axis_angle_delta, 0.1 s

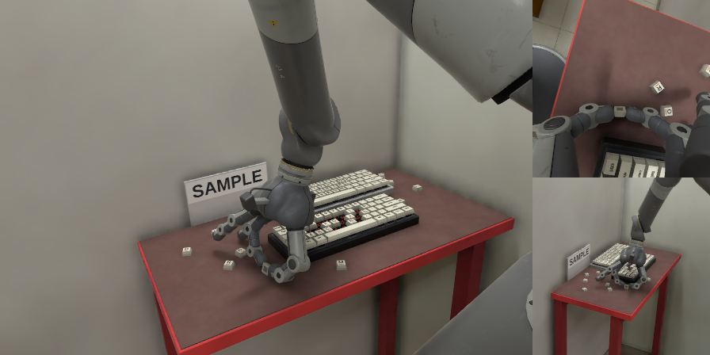R 556 -37 8, 11 34 -93, 99 -1 12, 15, tips 0 -22 158, 30 121 160, 0 16 160, -30 119 161. Camera 44 319 443, 75 -55 -38, -61 -79 -8

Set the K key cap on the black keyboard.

position: 0.0 0.0 0.1; gripper: 1.2; thumb: 0.0 0.2 0.0; index: 0.0 -0.3 0.2; middle: 0.0 -0.2 0.0; ring: 0.0 -0.1 0.1
